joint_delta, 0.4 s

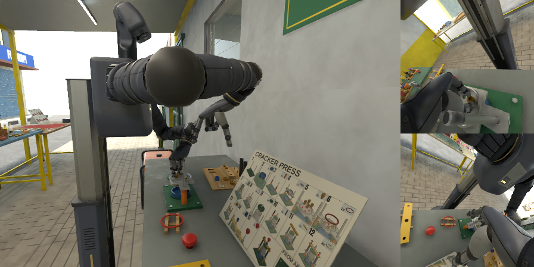R joints 86 72 -80 120 -51 97 89, 319 -266 332, 1 0 -100, -80 60 0, 96, tips 15 -12 123, 24 104 125, 6 106 125, -10 40 66, -21 39 59. L joints 23 35 -58 125 72 -85 -62, 237 48 114, 1 -4 -100, 67 74 -2, 5, tips 14 -32 124, 16 -60 126, 6 -45 62, -10 -43 56, -22 -42 50. Torso joints 850. Base. Camera 162 -871 466, 20 97 -17, 98 -20 1

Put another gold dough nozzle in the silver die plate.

R500500500499500500500500t500500500i500501499r500500499l500500500 L495500496490494508489503t500503500i500497500m500500501r500501500l500500500 B500500500
